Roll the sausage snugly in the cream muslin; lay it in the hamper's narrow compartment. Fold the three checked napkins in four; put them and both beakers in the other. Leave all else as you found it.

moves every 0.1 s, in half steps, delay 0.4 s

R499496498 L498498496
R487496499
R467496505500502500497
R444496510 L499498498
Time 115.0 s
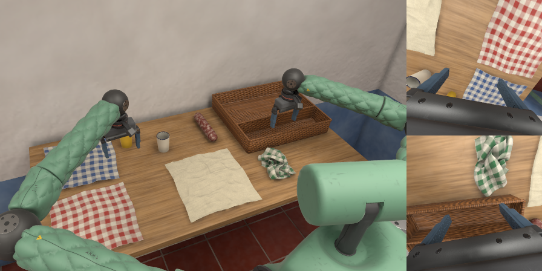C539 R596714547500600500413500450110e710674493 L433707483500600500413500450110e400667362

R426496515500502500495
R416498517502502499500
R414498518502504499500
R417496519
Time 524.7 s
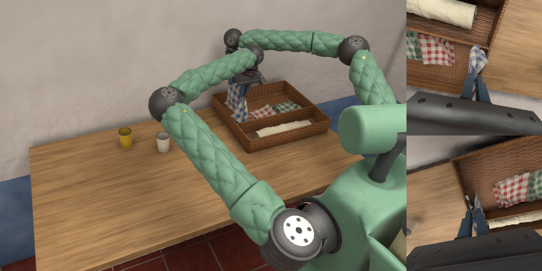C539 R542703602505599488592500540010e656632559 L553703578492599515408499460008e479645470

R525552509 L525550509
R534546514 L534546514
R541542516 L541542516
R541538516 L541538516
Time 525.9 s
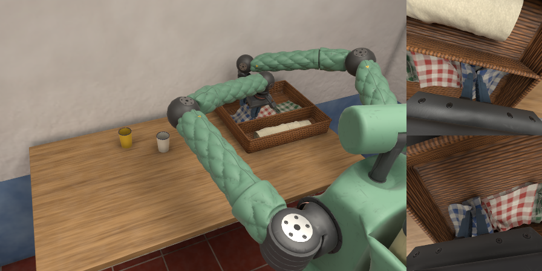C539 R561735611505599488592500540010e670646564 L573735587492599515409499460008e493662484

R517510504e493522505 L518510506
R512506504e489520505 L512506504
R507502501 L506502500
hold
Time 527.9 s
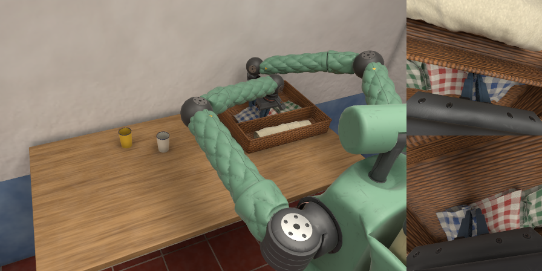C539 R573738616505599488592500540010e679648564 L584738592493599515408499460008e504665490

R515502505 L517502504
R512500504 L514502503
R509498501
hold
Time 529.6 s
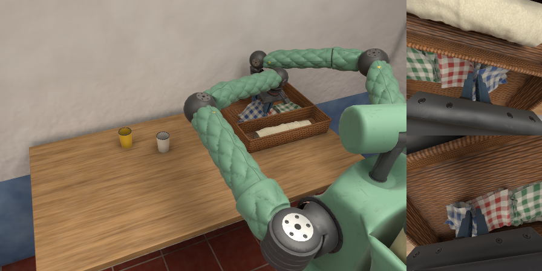C539 R573727617504599490592500540010e680643563 L584728593492598518408500460008e503659489

R449440482504500500500 L449442480503500501500e468482474
R449442482505500502500 L449444482e474484478
R451440481 L451440481503500501500e474484478
R456444481503500501500 L457444481e476486479
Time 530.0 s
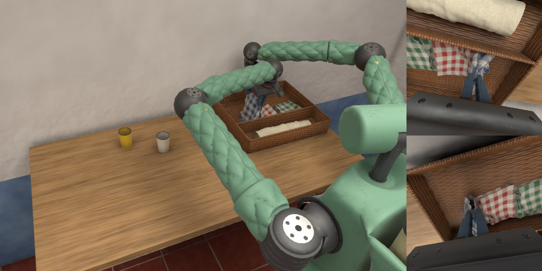C539 R562715614503600493592501540010e673637561 L574716590491597520408500460008e495652483

R461448484503500501500 L461448484501500502500
R464454487503500501500 L464452487501500502500
R471460488503500501500 L469460487
R476468488503500501500 L476468488
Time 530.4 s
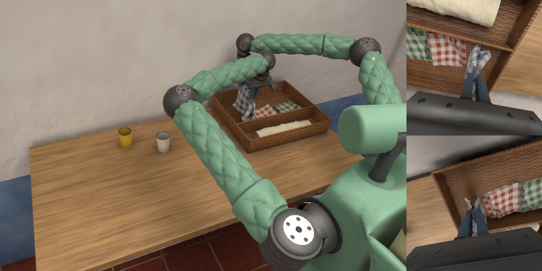C539 R552704611502600495592500540010e666631559 L563704586490597522408500460008e487645477

R484474492503500501500 L485476491503500501500
R493486494 L493486494
R498492496
L499496498
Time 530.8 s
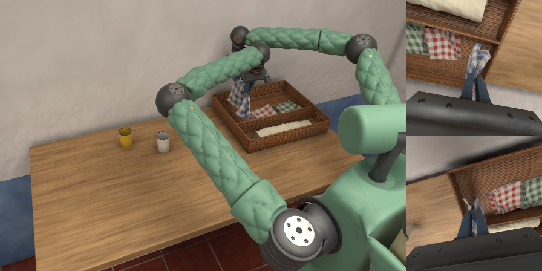C539 R545696609501600497592500540010e661628558 L557696584489597522408499460008e483642473

hold
hold
hold
hold
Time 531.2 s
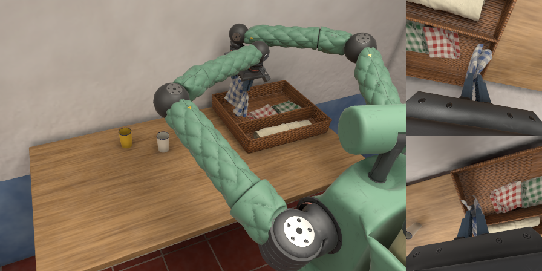C539 R544694608501600497592500540010e660627557 L556695584489597523409499460008e483641472

L500494496
hold
hold
hold
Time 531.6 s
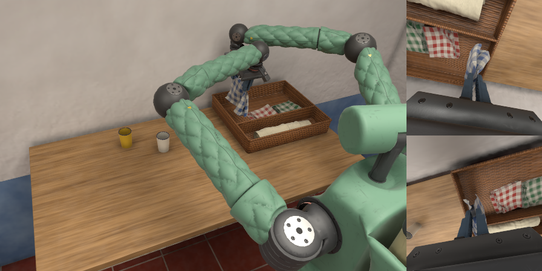C539 R544694608501600497592500540010e660627557 L556695584489597523409499460008e483641472

hold
hold
hold
hold
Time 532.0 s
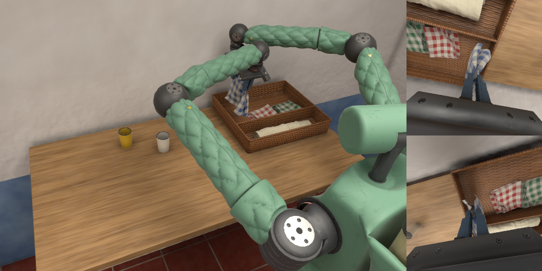C539 R544694608501600497592500540010e660627557 L556694584489597523409499460008e483641472

hold
hold
R498484490500506500500 L493486488499506498500
R495472483500514500500 L484472476497514499500
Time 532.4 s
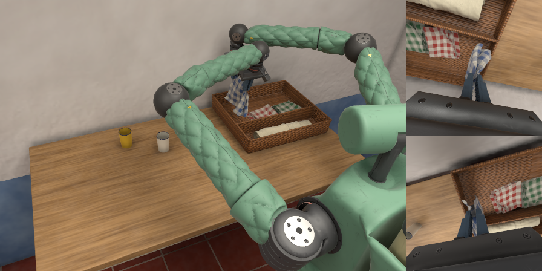C539 R544694608501600497592500540010e660627557 L556694584489597523409499460008e483641472

R491458473497520499500 L475458465497520499500
R488454466497524499500 L467454457497524499500e471494471
R487462464497526499500 L462462455496526500500
R487476462497528499500 L458476457496528500500
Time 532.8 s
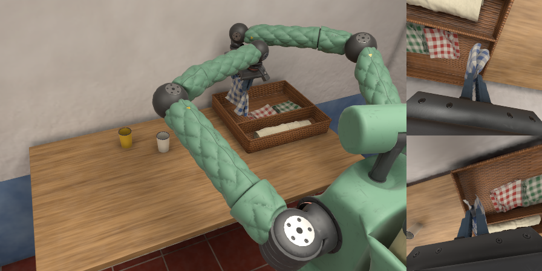C539 R544692607501600497594500535010e660626557 L554692582490597523407499464008e480641470

R481488460497530499500 L453488459496530500500
R478496457497532499500e472496494 L448496457496532500500
R477496453498534501500e471492492 L442496453497534499500
R475494450498534501500 L439496452498534501500
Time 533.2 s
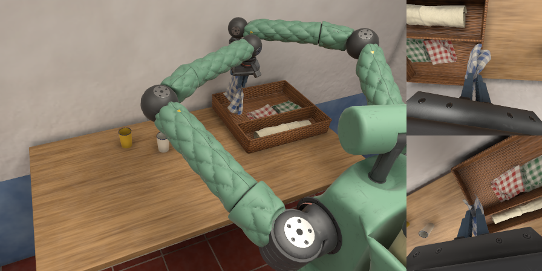C539 R542684600500600495599500517010e659621555 L546685573495597522402499483008e472639461

R472496447498534501500 L438496450498534501500e457524453
R471498449498534501500 L439496452498532501500e459524452
R471498449498534501500 L437496452497532499500e461526453
R471496449498534501500 L438498454497534499500e464528454
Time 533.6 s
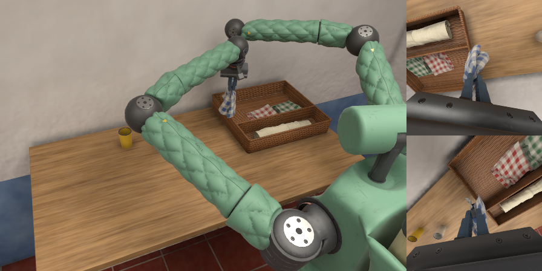C539 R536684591499600494600500492010e657617552 L534685564501598521400499508008e461643450

R471496449498532501500 L439498458498534501500
R470498448498534501500 L441500462498534501500
R471502449498532501500 L442502465498532501500
R471504449498532501500 L441504466499534503500
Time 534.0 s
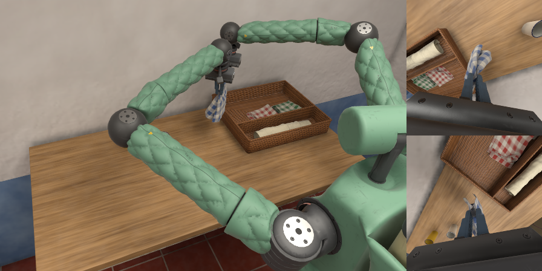C539 R530684580497600493594501467010e654613550 L521684555506598519405500532008e452646438

R469508450498532501500 L441510468499532503500e480524467
R468514448498534501500 L440516469498532501500e480526467
R468518448500534500500 L441518472498534501500e483532475
R469520452501532502500 L446520474499534503500e486528476
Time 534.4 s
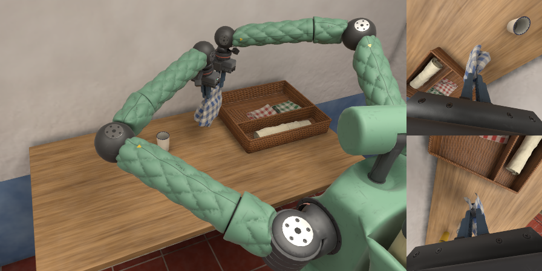C539 R522685570495600493583500445010e649609547 L507685547510598516416500555008e445652428

R475524454499532503500 L453524476499532503500
R480526456498532501500 L459526480501532502500
R487528462500528500500 L469530482500528500500
R489538463500524500500 L477536481498524501500
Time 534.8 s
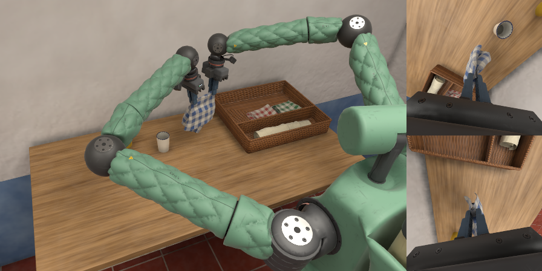C539 R515689559493600494567500426010e642606543 L494690541513598512432500574008e441656419

R493546468501520502500 L483546481499520503500
R496556469500516500500 L488556481501516502500e493530488
R502558467500514500500 L494558481500514500500
R509556464500510500500e471516503 L502556478500510500500
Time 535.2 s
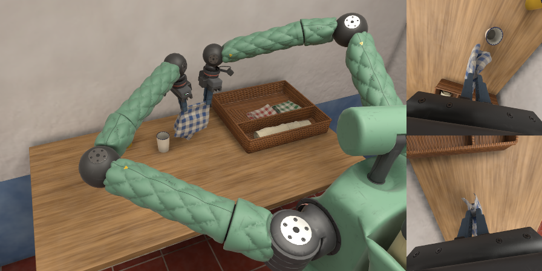C539 R510697550491600495550500413010e637604540 L486697537515598509450500586008e438662414

R517552463e478514505 L511552469
R524550458e481516506 L520548459
R527548454e483518505 L525548451
R527546454e482516503 L527546450
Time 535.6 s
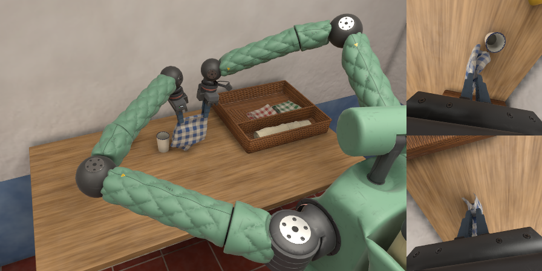C539 R510709543491600496540500408010e633604539 L484710533516599507459500591008e436667410

R525542455 L525544451
R523540456 L524542453
R525538455 L525538455
R527538454 L524538453
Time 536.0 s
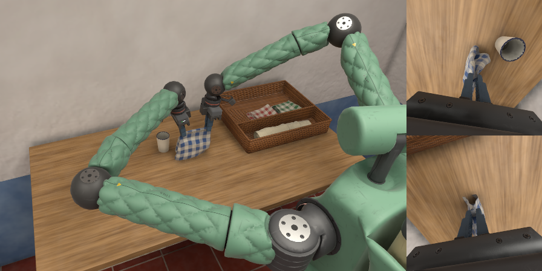C539 R514721534491599497540501408010e631604539 L489721524515599508459499591008e434672402

R525534455 L525534455
R525534455 L525530455
R525532455 L524530453
R525528455e475502491 L522528454e496512476
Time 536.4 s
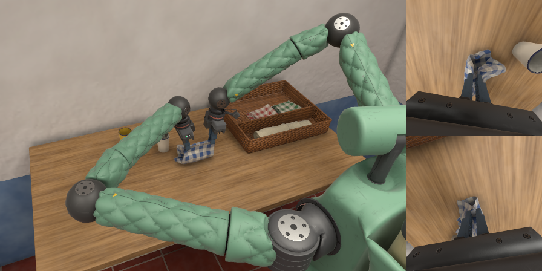C539 R519730524491599496540500408010e629603537 L493730514515599508459499591008e432676395

R523524456e463488474 L521526457
R523524456e452476457 L523524456
R520522459e451476455 L520522459
R518518465e458482461 L518518465
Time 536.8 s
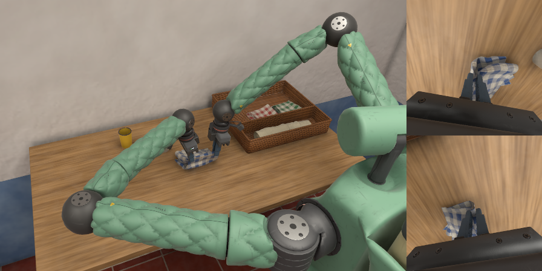C539 R523737515491599496540500408010e625601535 L498738504515599508459499591008e431679389

R515512474e468492474 L515512472
R514508481e477500486 L510508483
Re484506498 L507502491
hold
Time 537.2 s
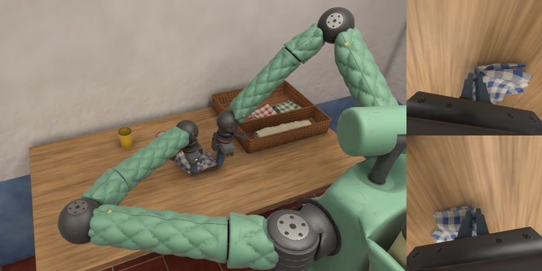C539 R527742506491599497540501408010e616593523 L502743495516598508459499591008e430681383

R502496499
hold
hold
hold
